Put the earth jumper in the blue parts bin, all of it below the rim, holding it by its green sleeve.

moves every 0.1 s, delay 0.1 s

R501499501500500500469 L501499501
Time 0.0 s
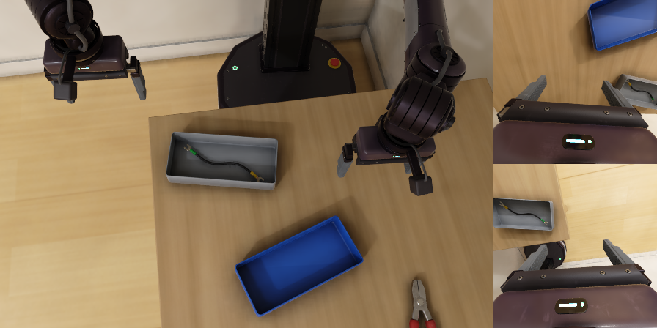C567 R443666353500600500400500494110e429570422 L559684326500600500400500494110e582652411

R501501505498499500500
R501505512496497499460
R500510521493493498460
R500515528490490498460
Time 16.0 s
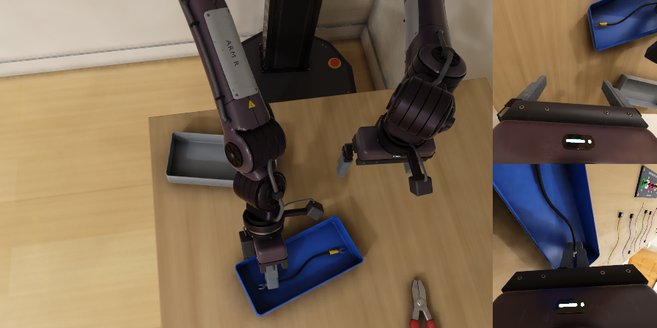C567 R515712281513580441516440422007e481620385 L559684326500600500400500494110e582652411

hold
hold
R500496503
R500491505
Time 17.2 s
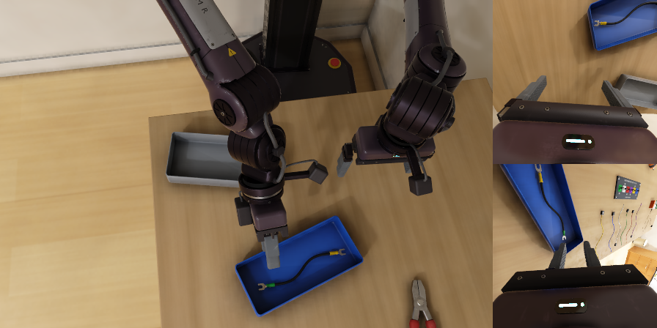C567 R513688289513580441516440422041e464602386 L559684326500600500400500494110e582652411

R501490504
hold
R501498501
R501498501
hold
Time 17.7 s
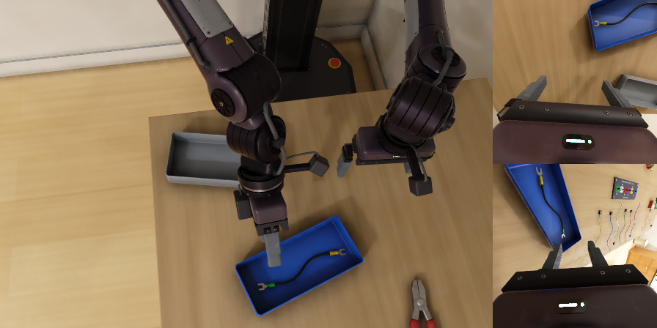C567 R513685290513580442516440421050e462599387 L559684326500600500400500494110e582652411

hold
hold
hold
R501500501
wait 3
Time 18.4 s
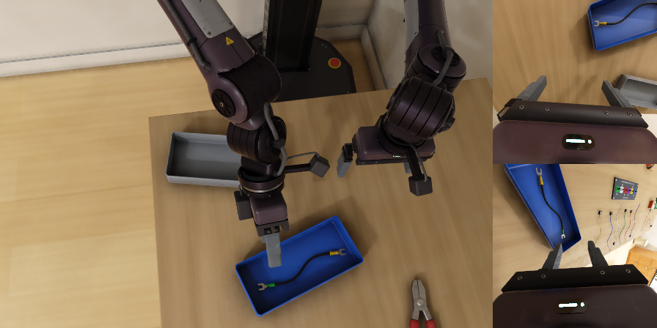C567 R513685290513580442516440421050e462599387 L559684326500600500400500494110e582652411

hold
hold
hold
hold
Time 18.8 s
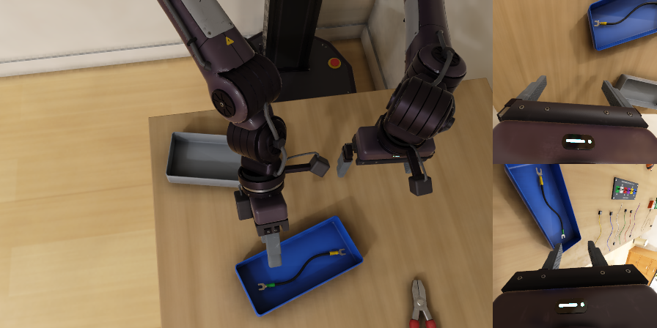C567 R513685290513580442516440421050e462599387 L559684326500600500400500494110e582652411

hold
hold
hold
hold
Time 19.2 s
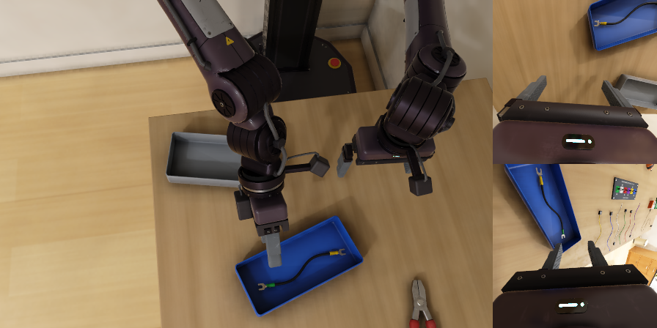C567 R513685290513580442516440421050e462599387 L559684326500600500400500494110e582652411

done
